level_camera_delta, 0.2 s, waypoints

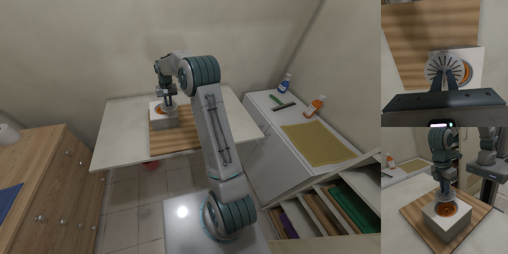R -130 536 641, 0 100 0, -98 0 -22, 13. Camera 719, 0 76 65, 100 0 0

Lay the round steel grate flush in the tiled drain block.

R456518524500500500487
